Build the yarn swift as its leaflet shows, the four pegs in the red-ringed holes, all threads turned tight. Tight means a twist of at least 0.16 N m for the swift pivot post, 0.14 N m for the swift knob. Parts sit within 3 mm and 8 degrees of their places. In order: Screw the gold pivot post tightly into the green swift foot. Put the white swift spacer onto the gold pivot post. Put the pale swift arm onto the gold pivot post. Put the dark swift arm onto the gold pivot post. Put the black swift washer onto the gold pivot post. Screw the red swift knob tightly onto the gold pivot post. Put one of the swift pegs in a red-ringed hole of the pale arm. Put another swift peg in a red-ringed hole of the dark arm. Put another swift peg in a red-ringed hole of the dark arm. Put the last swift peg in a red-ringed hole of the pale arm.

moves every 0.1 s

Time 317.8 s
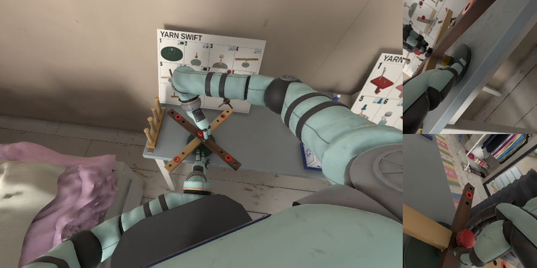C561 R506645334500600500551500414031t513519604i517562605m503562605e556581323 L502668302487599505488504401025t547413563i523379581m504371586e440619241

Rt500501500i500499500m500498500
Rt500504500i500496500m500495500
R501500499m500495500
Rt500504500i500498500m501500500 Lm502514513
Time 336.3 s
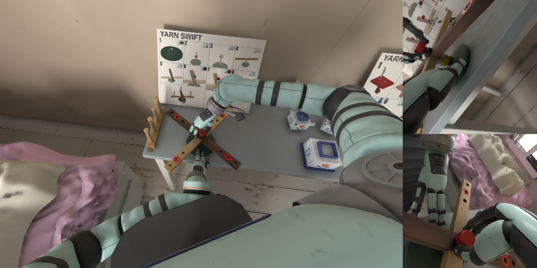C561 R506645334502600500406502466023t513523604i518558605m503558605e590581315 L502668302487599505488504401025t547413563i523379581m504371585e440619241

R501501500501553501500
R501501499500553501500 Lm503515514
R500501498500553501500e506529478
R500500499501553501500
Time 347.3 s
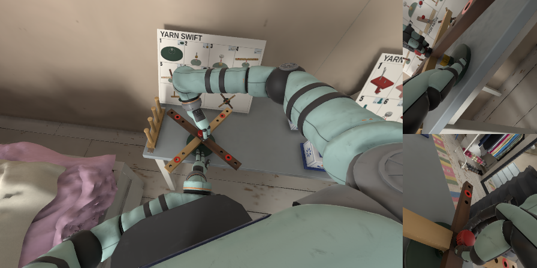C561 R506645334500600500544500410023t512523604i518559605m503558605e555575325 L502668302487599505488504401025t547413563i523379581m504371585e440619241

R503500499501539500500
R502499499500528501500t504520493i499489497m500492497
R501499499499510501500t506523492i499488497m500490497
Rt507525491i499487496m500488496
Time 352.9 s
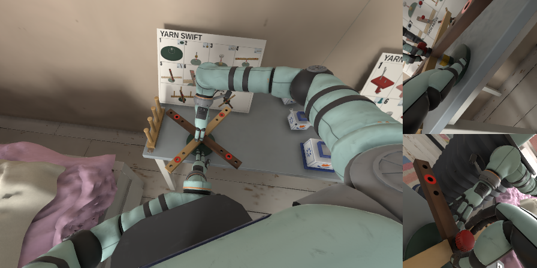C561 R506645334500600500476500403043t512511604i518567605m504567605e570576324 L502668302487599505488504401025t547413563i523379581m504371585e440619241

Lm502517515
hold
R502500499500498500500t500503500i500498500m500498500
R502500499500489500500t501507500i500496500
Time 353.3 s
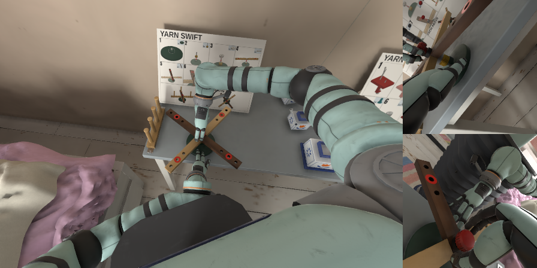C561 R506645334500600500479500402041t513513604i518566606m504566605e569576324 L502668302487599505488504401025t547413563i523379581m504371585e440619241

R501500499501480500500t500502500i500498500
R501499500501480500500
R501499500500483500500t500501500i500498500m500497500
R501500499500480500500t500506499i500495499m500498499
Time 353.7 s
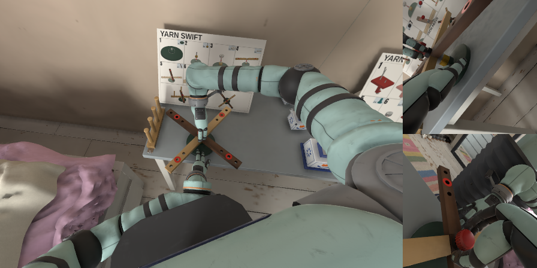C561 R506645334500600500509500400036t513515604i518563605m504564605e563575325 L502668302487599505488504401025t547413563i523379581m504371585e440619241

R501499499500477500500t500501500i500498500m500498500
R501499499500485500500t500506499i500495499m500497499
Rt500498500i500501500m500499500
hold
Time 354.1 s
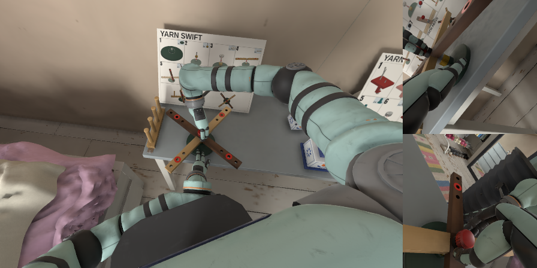C561 R506645334500600500527500404030t513519604i518561605m504561605e559575325 L502668302487599505488504401025t547413563i523379581m504371585e440619241

Rt500500501m500498501
Rt500503500m500496500
Rt500504500m500495500
Rt500504500m500495500
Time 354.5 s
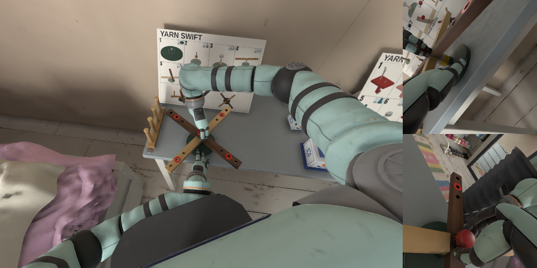C561 R506645334500600500527500404027t513520604i518562605m504558606e559575325 L502668302487599505488504401025t547413563i523379581m504371585e440619241

Rt500504500m499500500 Lm503518516
Rt500499500m500499499
Rt501512497i500492499m500495498
Rt502523492i499484496m501490497
Rt503527489i499482495m500489496
Rt502522492i499486496m500490497 Lm502517515
hold
Rt502525490i499484495m501489496
Rt503528489i499483495m501488496
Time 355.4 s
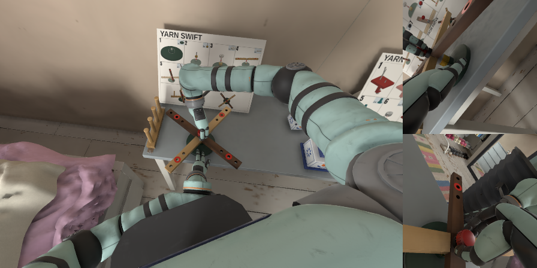C561 R506645334500600500527500404022t513523604i518558605m503557605e559575325 L502668302487599505488504401025t547413563i523379581m503371586e440619241

R501499499500502500500t503529488i499482494m501488495 Lm503517514
R501499499500510500500t503528488
R501499499500516500500t503527489i499484495m501489496
R501499499500512500500t504525490
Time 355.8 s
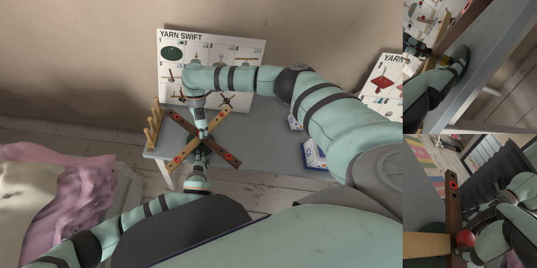C561 R506645334500600500517500401022t511523604i518558605m503557605e561575325 L502668302487599505488504401025t547413563i523379581m503371586e440619241

hold
Rt506524491i500486496m500489496
Rt506523492i500487496
R501499499500502500500t506522492m500490496
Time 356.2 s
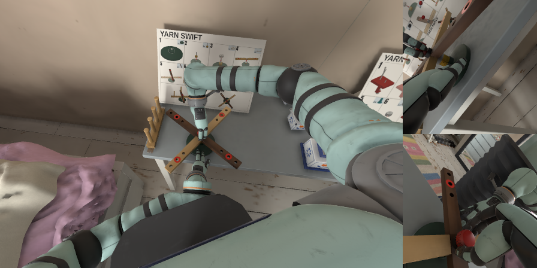C561 R506645334500600500510500401022t510523604i518558605m503557605e562575325 L502668302487599505488504401025t547413563i523379581m504371586e440619241

R501500499501507500500t506521493i499488497 Lm503517515
R501500499501512501500
R502499499500509501500
hold
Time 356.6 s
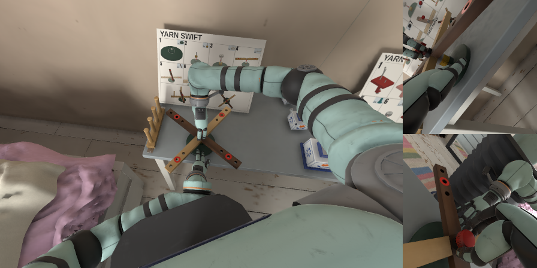C561 R506645334500600500498500400022t509523604i519558605m503557605e564576324 L502668302487599505488504401025t547413563i523379581m504371585e440619241

Rt508521493m501490497
R501499499500501500500
hold
R501500499500502500500t510520493i498489497
R501500499500507500500
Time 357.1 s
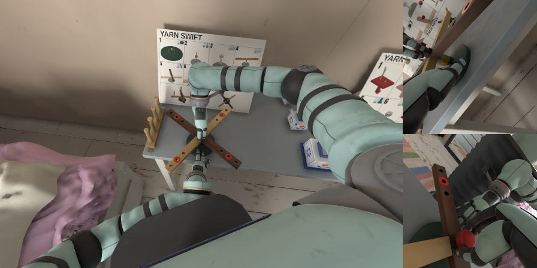C561 R506645334500600500496500400022t510523604i518558605m504558606e565576324 L502668302487599505488504401025t547413563i523379581m504371586e440619241

R501499499500512500500
R502499499500509500500t510522493
hold
hold
Rt509516496i499492498m500494498
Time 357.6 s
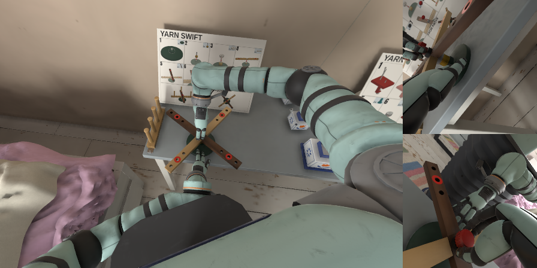C561 R506645334500600500487500401023t509522604i518558605m504557606e567576324 L502668302487599505488504401025t547413563i523379581m504371585e440619241

Rt503506499i500497499m500498499
Rt500499500i500501500m500501500
Rm500501500
Rt501498500i500502500m500501500
R501500500500501500500t501498500i500502500m500502500
Rt502494500i500506500m500506500
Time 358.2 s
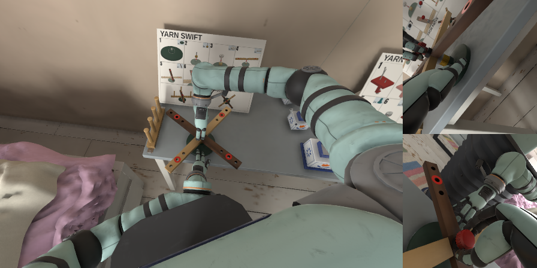C561 R506645334500600500486500401028t508520604i518560605m504559606e567576324 L502668302487599505488504401025t547413563i523379581m504371586e440619241

Rt503492500i500508500m500508499
Rt503494500i500505500m500505499
Ri500501500
hold
Rt501500500
Lm502518515
hold
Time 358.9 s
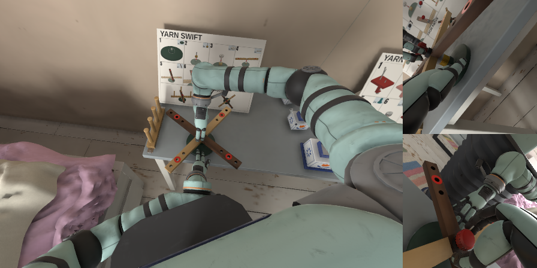C561 R506645334500600500485500401041t512513604i518566605m504566605e567576324 L502668302487599505488504401025t547413563i523379581m504371586e440619241

hold
R502492499 L500497495
R502484499e497489504 L500489490m502517514
R501479498e497486505 L499489481m502514511
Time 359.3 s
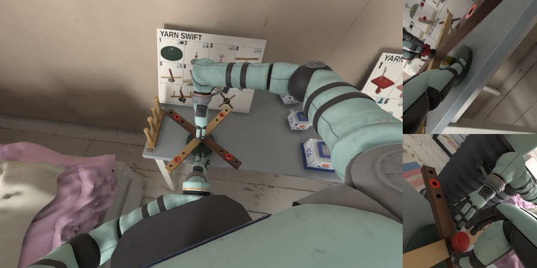C561 R506641334500600500485500401041t512513604i518566605m504566605e568574324 L502665298487599503488502401018t547413563i523379581m505385597e440620239

R501477498 L498490474m501510507
R501481498 L496486469m499489492e490505481
R502486499 L495483469499499501500m498484487e490504480
R502492500 L497489480m498486488
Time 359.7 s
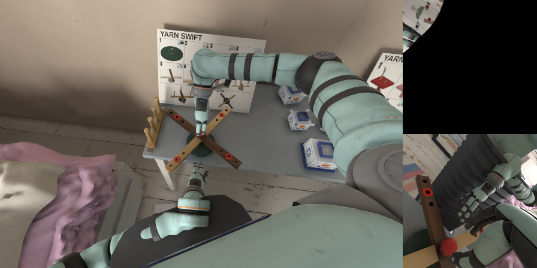C561 R506634334500600500485500401041t512513604i518566605m504566605e570569326 L500660287487599502488501401022t547413563i523379581m505378593e437622230

hold
Lm500497496
hold
R501500498
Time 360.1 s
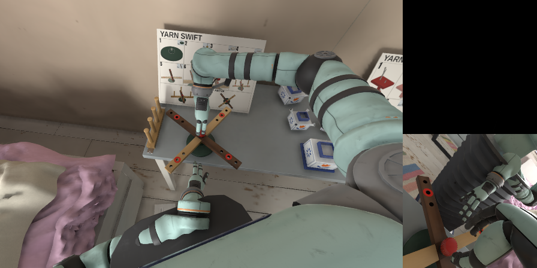C561 R506633334500600500485500401041t512513604i518566605m504566605e570568326 L499659286486599502489500401025t547413563i523379581m504372586e437623229

Rt500498501i499503501m500496499
Rt500491501i497511501m500486491
Rt500483500i496516500m501474476
Rt501480499i496518498m502476463
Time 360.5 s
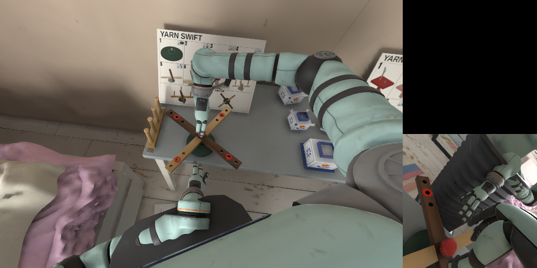C561 R506633334500600500485500401049t512501605i515580606m504544588e570568326 L499659286486599502489500401025t547413563i523379581m504371585e437623229

Rm502487469
Rt500492498m501496485
Rt500497499i499502499m500499495
Rm500500497
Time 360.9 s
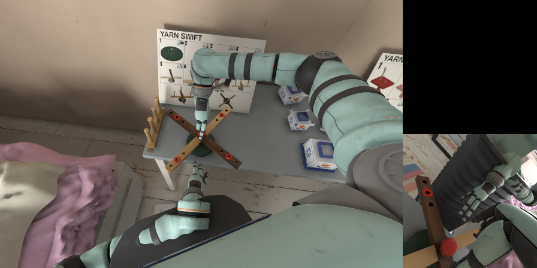C561 R506633334500600500485500401060t513490603i513588604m505536564e570568326 L499659286486599502489500401025t547413563i523379581m504371585e437623229

hold
hold
R501500498497504499500t500505501i500498500 L494481502500497500500
R499501496493507497500t500510502i500495501 L486463505500494500500
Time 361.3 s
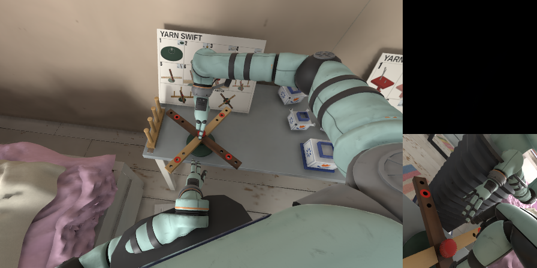C561 R506634333502600496481497402056t513492604i513584605m505537562e570569326 L497653287486599501492500400025t547413563i523379581m504371585e437623228

R498501494491510495500t500509501i500495500 L474464503500490500500e498502489
R498502494490512494500t500507500i500498499 L463472500500487500500e492502485
R499502494489513494500t500504500i500501499 L456484496500485501500e487501479
R499502493488513494500t500505500i500503498 L452495493500483502500e483500477
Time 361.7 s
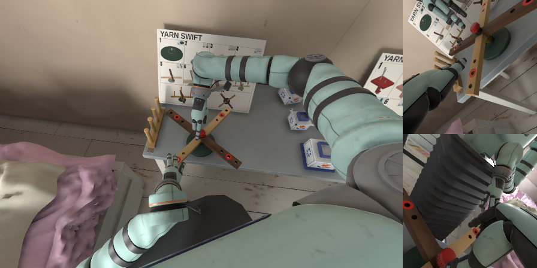C561 R505634330509597479463483409043t513501604i513577607m505537562e567570326 L480643286487599498512500401025t547413563i523379581m504371585e436624220

R499502492488513495500t500506500i500504498e489517495 L451503493500482501500e480498478
R499502493489513496500i500504498e492524492 L452508494500482501500e479497480
R499503493489514496500t500504500i500508498e493523491 L454513496500482501500e479496483
R499503493488514496500t500504500e494522491 L455516497500482501500e480495486
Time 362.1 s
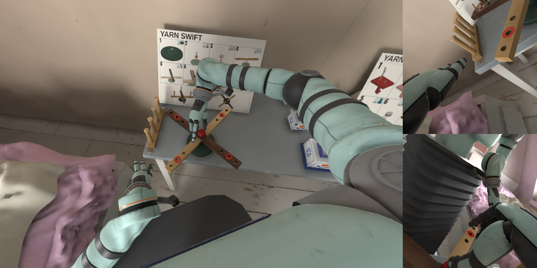C561 R504635327509591460443471423039t513507604i513580606m505537562e567578323 L458648285488599494539499408025t547413563i523379581m504371585e428623210

R499502493488514497500t500504500e495522490 L457517498500483501500e481495489
R500502493489515498500t500504500e498522488 L462516497500486501500e483494491
R500503493490515498500t500504500e500522487 L471512496500490501500e486494493
R500503492490515499500e501522486 L480509495500493501500e488496495
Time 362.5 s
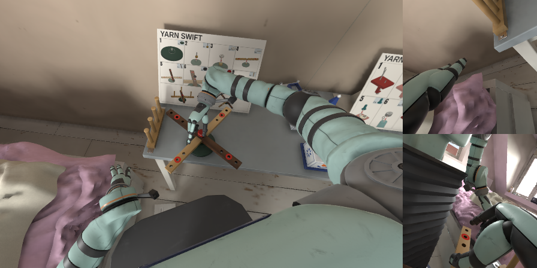C561 R502636324501583444427462443036t513511604i513583606m505537562e569588317 L443654283489599492556499417025t547413563i523379581m504371585e422621204

R501502492490516499500t500503500e504520485 L491504497
R501502493491516499500e505519484
R500502493492516500500e506518483
R500503493492517500500e509516484 L501500499
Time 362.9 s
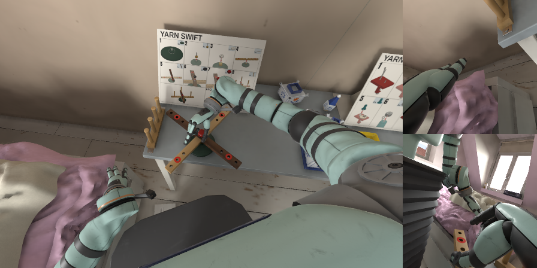C561 R501637321486574434415457469034t513514604i513583606m505537562e575597309 L441655283489599492557500418025t547413563i523379581m504371585e421620204

R501502493492517499500t500501500
R501502492493517499500
R501502493494517500500t500501500
R501502493494517499500t500501500
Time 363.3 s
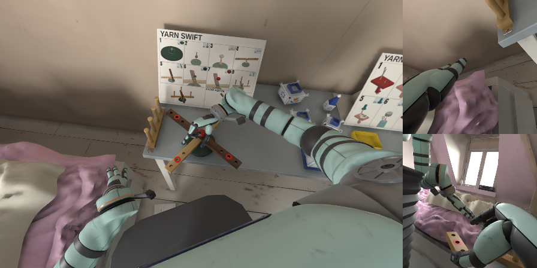C561 R501638318470567432410457497033t513514604i513583606m505537562e583602301 L441655283489599492557500418025t547413563i523379581m504371585e421620204

R500502493494518499500t500501500
R500501493495518499500t500499500i500499500
R501501492495518498500t500507499i500490502m500500499
R501502492495518498500t500501500i500498499m499500500
